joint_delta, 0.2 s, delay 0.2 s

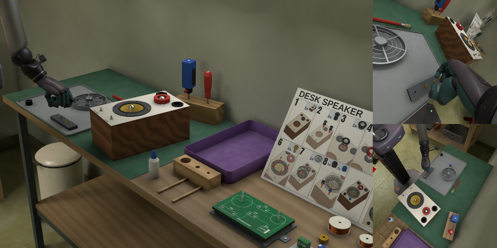R joints -42 63 -9 117 92 -32 -1, 409 87 61, 3 -4 -100, 60 -80 5, 7, tips 17 31 106, 18 63 107, 6 43 74, -10 40 66, -21 39 59. Torso joints 887. Base. Camera -424 -1495 821, 62 66 -43, 73 -68 1

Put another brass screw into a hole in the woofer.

R485534496489447505546501t500500500i500500500m500500500r500500500l500500500 B500500500
